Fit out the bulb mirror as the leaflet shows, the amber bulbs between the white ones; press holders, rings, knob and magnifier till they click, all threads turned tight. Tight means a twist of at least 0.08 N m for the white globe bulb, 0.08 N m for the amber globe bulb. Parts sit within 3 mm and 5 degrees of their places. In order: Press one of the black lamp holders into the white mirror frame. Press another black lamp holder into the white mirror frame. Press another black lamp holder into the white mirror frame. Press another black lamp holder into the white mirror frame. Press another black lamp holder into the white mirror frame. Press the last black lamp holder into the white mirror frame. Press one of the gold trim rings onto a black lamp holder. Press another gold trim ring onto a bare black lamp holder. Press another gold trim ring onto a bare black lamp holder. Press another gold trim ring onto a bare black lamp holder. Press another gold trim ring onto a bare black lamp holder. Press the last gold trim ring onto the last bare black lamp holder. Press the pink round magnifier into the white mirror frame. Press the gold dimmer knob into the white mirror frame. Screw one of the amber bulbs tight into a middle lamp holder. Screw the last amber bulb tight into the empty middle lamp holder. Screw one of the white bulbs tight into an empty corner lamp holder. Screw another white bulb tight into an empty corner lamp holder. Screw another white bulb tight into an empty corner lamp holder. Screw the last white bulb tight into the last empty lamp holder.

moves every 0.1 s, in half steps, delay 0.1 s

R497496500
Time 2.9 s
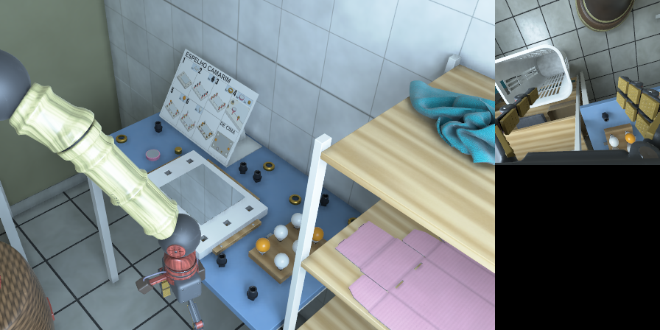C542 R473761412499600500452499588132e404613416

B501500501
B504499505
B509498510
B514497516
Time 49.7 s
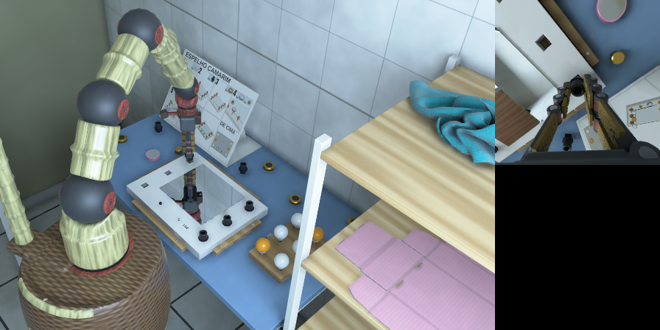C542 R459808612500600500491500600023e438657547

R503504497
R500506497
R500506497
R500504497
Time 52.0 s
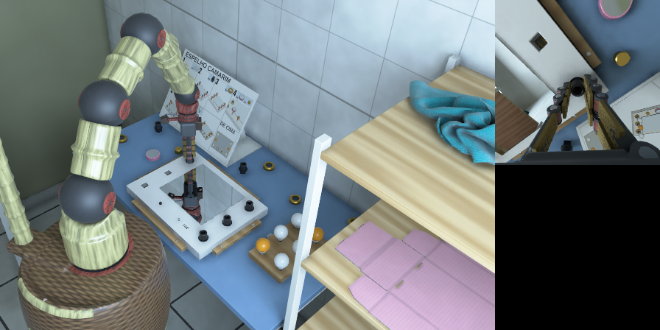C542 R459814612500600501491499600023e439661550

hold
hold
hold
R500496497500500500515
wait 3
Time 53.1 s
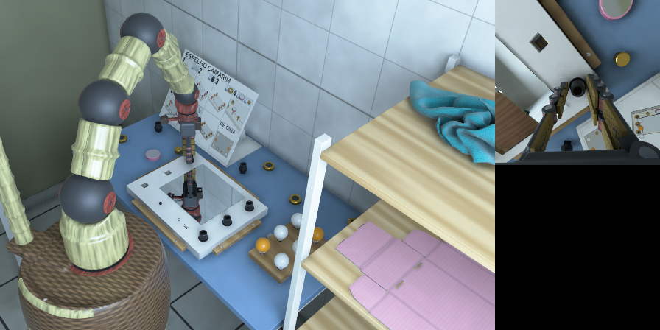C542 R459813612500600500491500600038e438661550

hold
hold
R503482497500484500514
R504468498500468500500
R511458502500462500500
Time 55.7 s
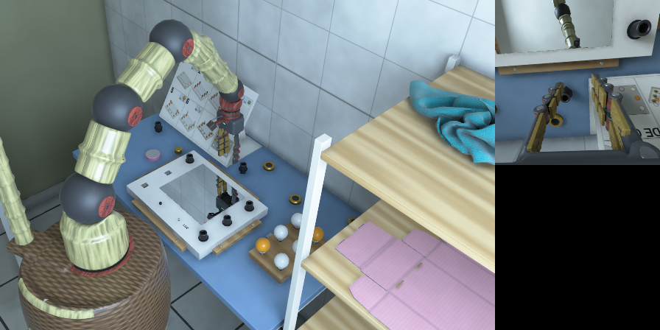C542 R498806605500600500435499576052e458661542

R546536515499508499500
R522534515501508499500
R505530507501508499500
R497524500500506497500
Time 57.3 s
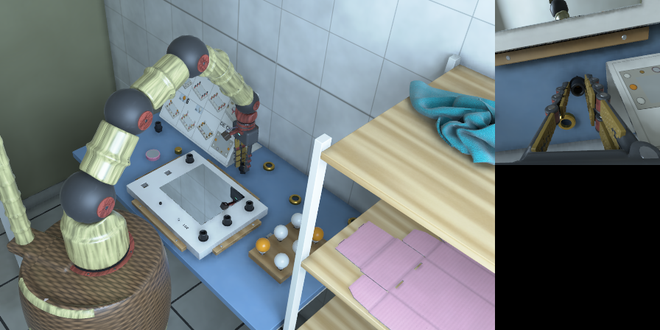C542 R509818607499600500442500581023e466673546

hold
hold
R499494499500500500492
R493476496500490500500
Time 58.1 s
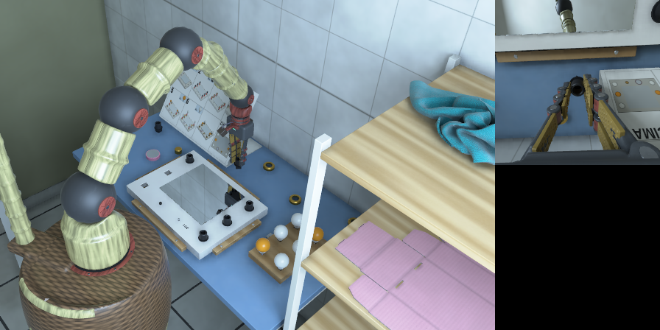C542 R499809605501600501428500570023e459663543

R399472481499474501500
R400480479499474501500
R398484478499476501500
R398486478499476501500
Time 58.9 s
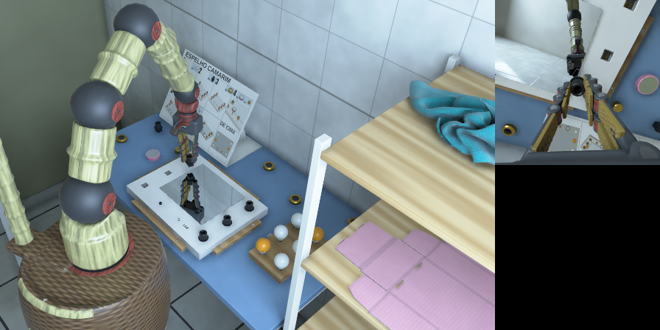C542 R458803598501600500408501540023e438650538

R414510481499474501500
R441518487500474503500
R468522490500476503500
R490514493500486503500
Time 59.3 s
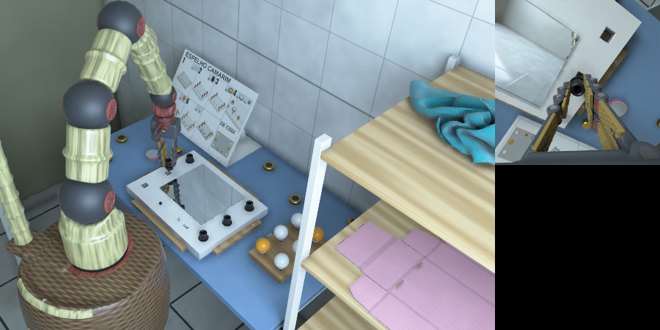C542 R442806595501600500402501521023e429648539

hold
hold
hold
R500500500
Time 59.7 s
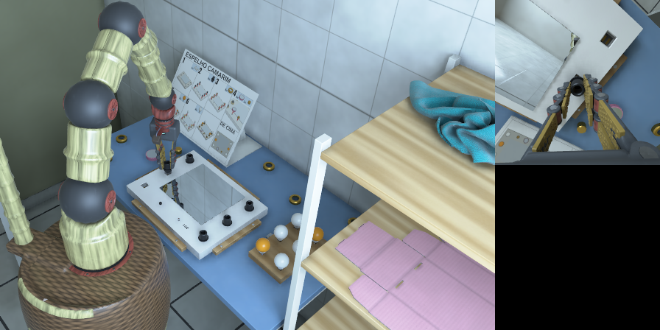C542 R441808595499600500402499517023e429649539

R500504500
R500504500
R501504499
R501504496
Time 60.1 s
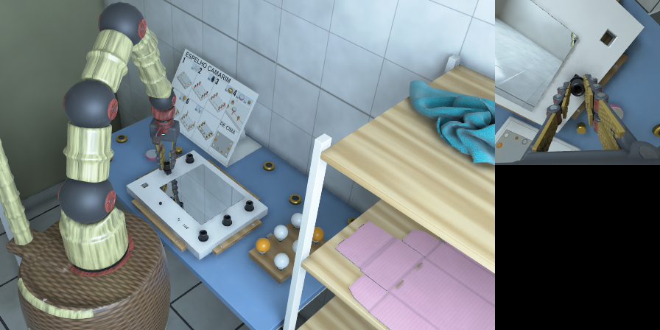C542 R441809595500600500402500517023e429650540

R501506496
R500504497
R500504497
hold
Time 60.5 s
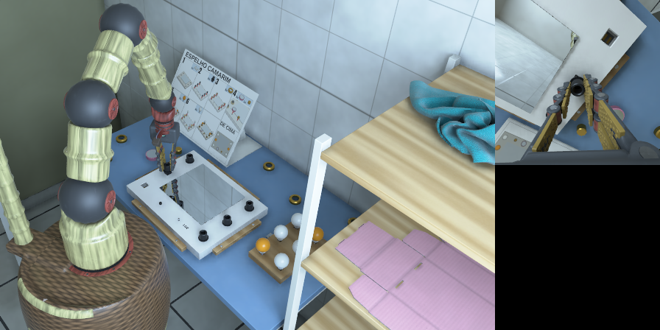C542 R441810595500600500402500517023e429651541

hold
R500504497
R500508497
R500510497
R500510497
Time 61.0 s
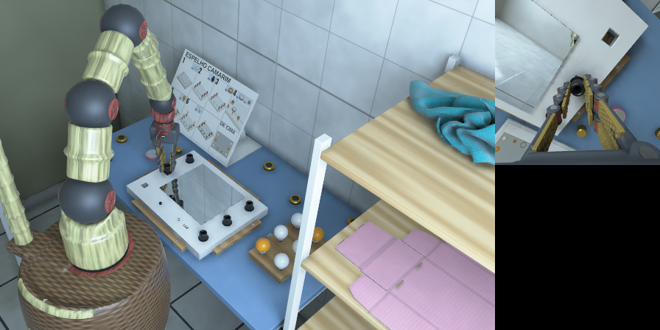C542 R441811595500600500402500518023e429652542

R500508497
R500510497
R500510497
R500512497
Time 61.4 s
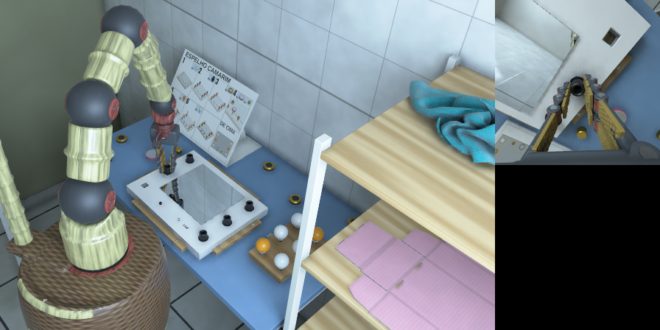C542 R441813595500600500402500517023e429653543

hold
hold
R500502497
R500500497
hold
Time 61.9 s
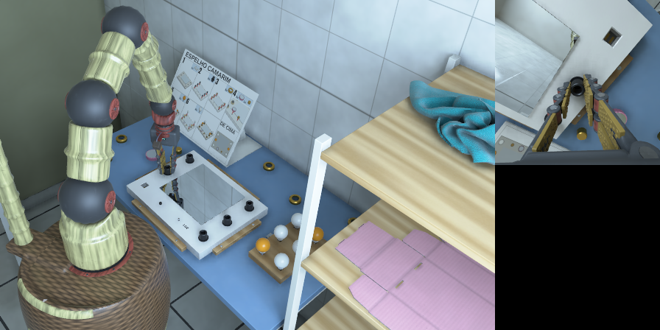C542 R441814595500600500402500517023e429654543

hold
R500496497
hold
hold
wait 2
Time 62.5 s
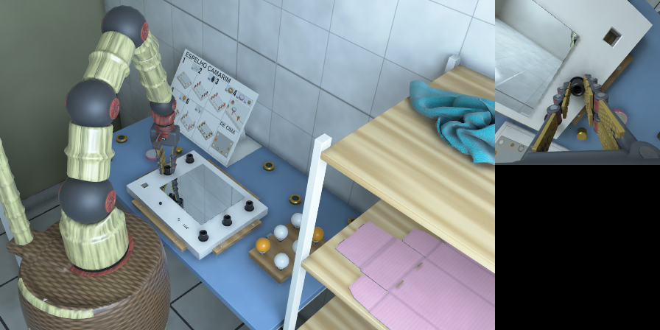C542 R441814595500600500402500517023e429654543

hold
hold
hold
R500496497500500500515
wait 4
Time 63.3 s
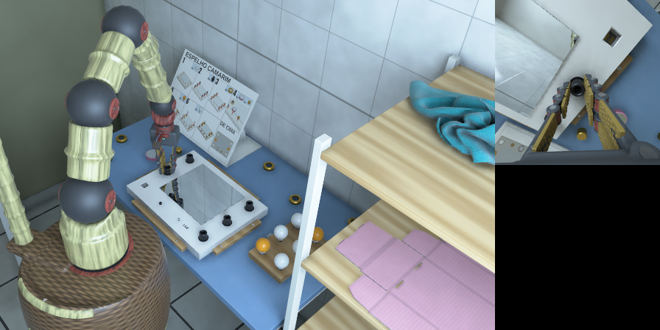C542 R441814595500600500402500517026e429653543

hold
hold
hold
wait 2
R501480496500498500514
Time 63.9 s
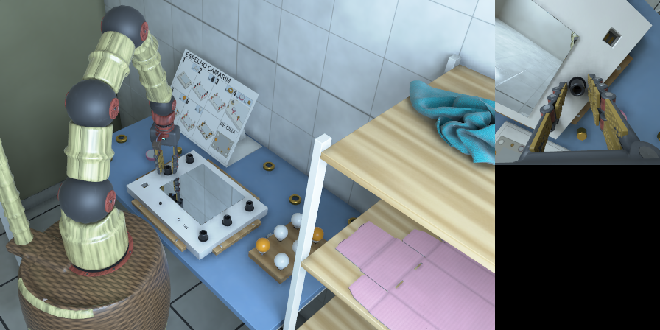C542 R441814595500600500402500517038e429653543

R500464500500496500500
R494458516
R486466530500496500500
R476476559500496500500
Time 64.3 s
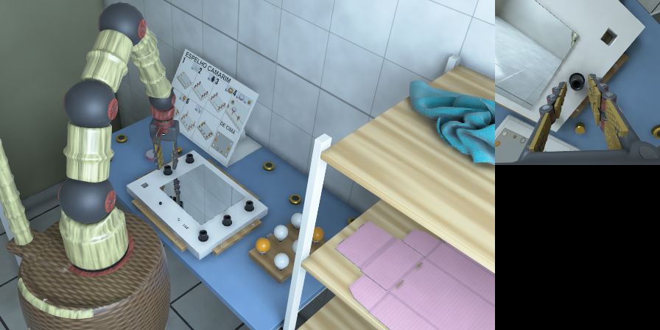C542 R441808596500600500401500516042e428650541

R470484578500496500500
R466492588500496500500
R466496588501496501500
R466500585501496501500
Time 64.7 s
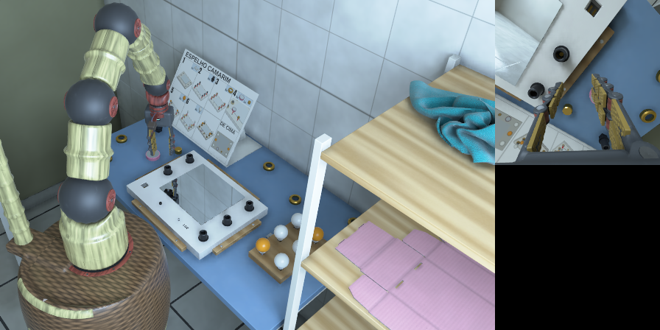C542 R435805612500600500401500513052e424654547

R467500584501496501500
R467500581501496501500
R471502574503496500500
R477502555503496500500
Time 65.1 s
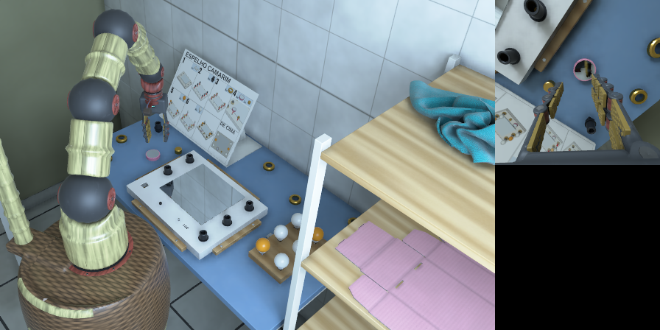C542 R427806631500600499400500510052e420663556

R485500535
R494496516503498500500
hold
hold
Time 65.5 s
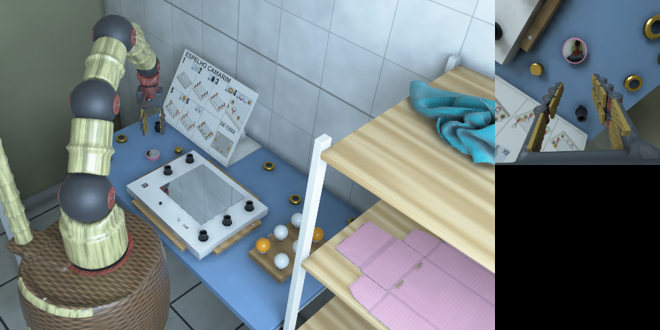C542 R424807641500600500400500507052e418668560

hold
R501498520
R502498545
R500500571
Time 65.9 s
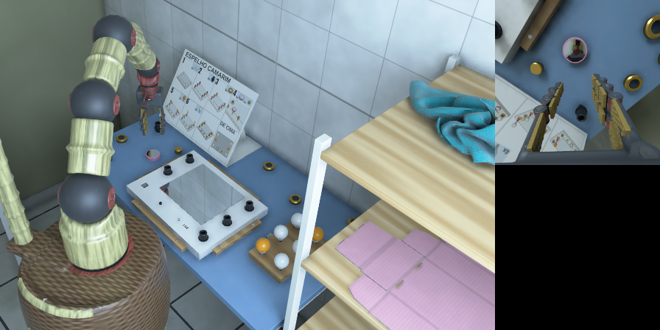C542 R424806642500600500400500507052e418669561

R501504585
R501514582
R500524568501500501500
R501528541
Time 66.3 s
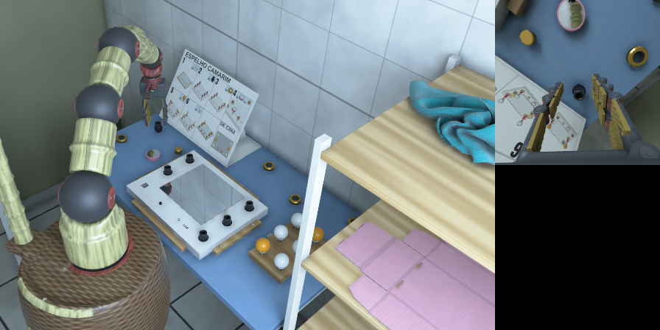C542 R424809660500600499400500507052e418683570

R502530515
R501526501
R501524496
R500512497
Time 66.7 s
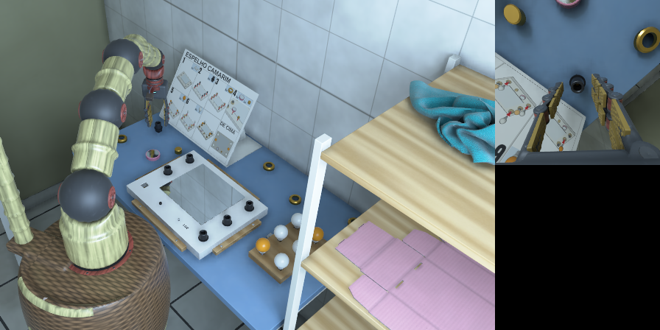C542 R424816665500600499400500507052e418693574

hold
hold
hold
hold
hold
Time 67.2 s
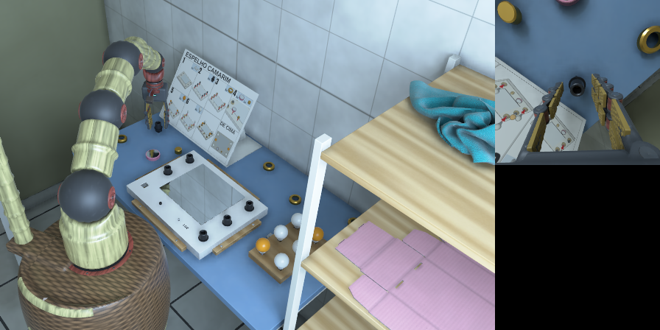C542 R424818666500600500400500507052e418694574

hold
hold
R501494496
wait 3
R501496499500500500464
hold
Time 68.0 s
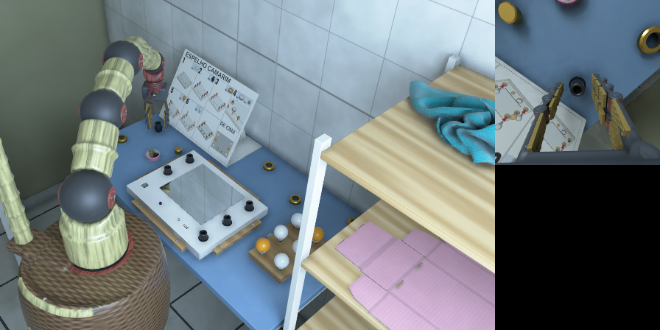C542 R424818665500600500400500507052e418694574

R501496496
hold
hold
hold
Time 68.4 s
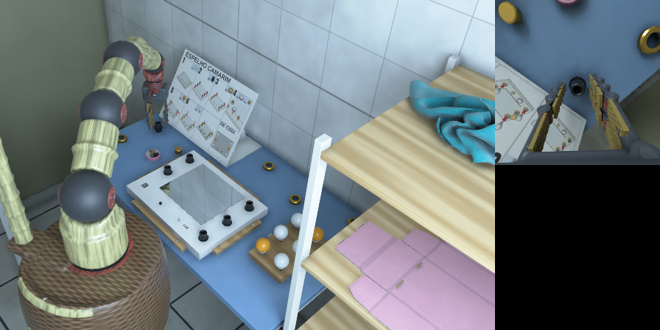C542 R424818665500600500400500507040e418694574

hold
hold
hold
hold
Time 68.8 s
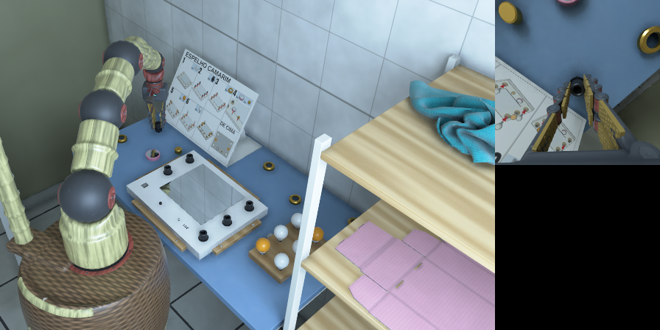C542 R424818665500600500400500507023e418694574

R500486492500500500492
R501470482500502500500
R501460457
R502462423500504500500
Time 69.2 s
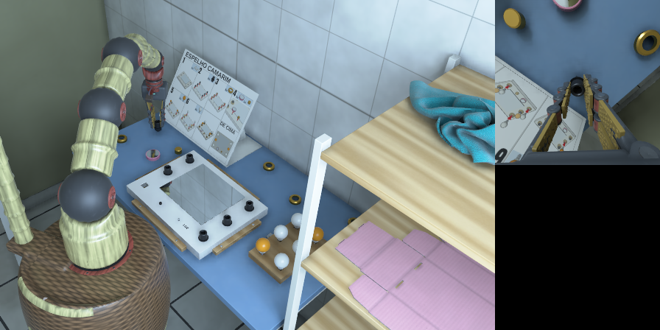C542 R424814663500600500400500508023e418691573

R501466398500504500500
R500470390499504501500
R502476388497504500500
R500482390497504500500
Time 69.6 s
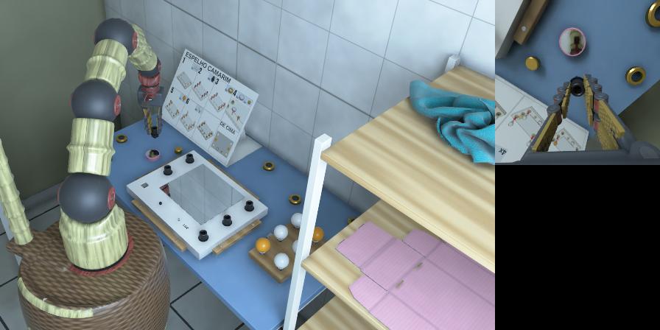C542 R424808642500600501401500511023e418671562

R499484388497504500500
R500484387
R502484385497504500500
R502486385
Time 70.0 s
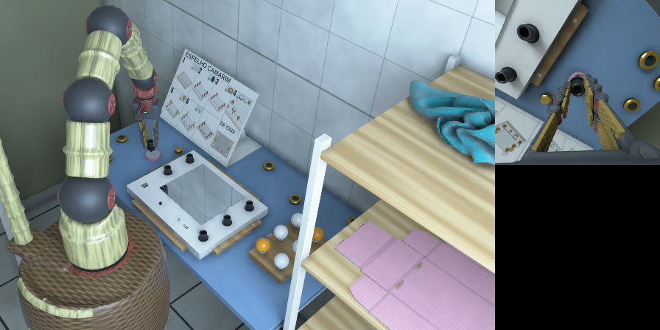C542 R423805618500600501401500513023e418657550

R500490387497504500500
R502492388
R502496391497504500500
R502502394
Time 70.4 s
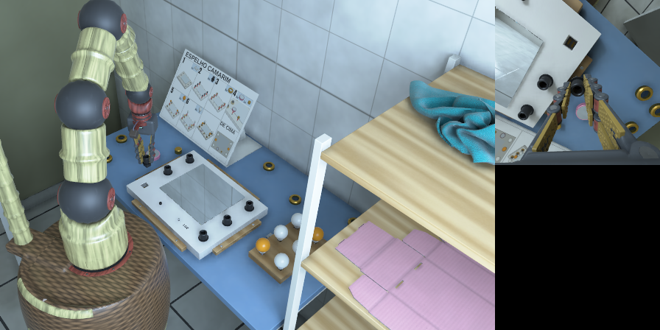C542 R423804594500600501401500516023e418647538

R502510412499504501500
R500518443500504500500
R501516472
R501508490
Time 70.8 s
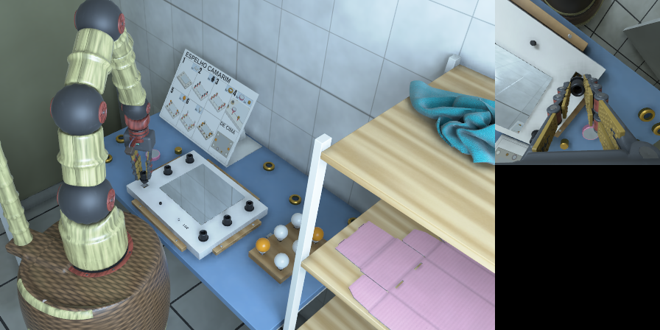C542 R423807578500600501402500519023e418643531

hold
hold
hold
R500498497
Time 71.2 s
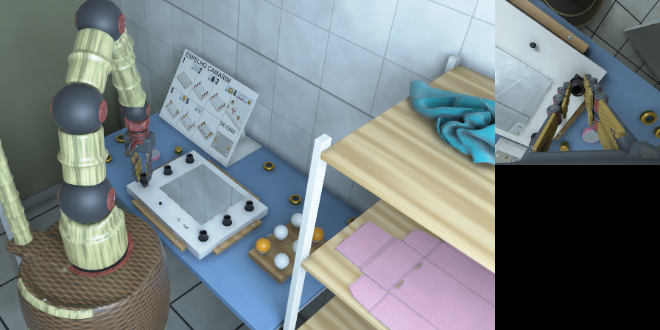C542 R423807578500600500402500519023e418644531

R500502497
R501506499
R501506499
R501504499
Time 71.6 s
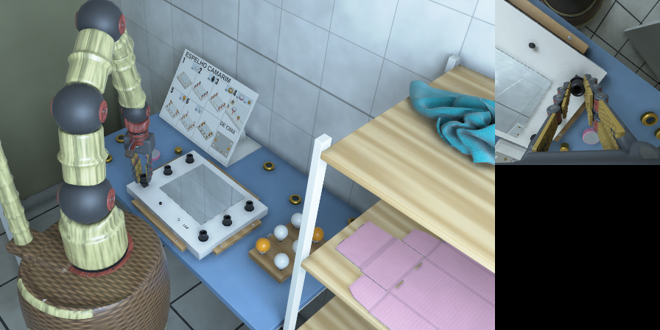C542 R423809577500600500402500519023e418645532

R501504499
R500504497
R500504497
hold
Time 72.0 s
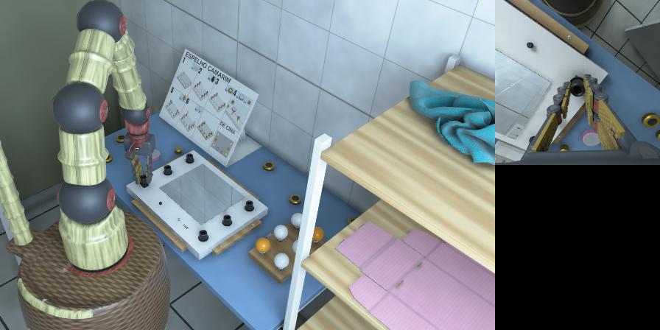C542 R423810578500600500402500519023e418646533

hold
R500502497500494500500
R501504496500490500500
R501502496500504500500
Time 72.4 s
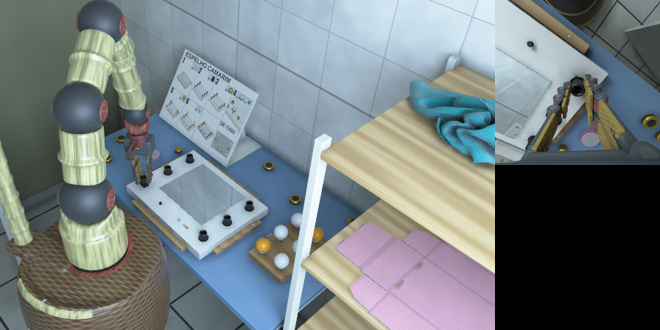C542 R423811578500600500401500516023e418646533

R501498496499520501500
R501498496499512501500
R501498496500496500500
R501498496500492500500
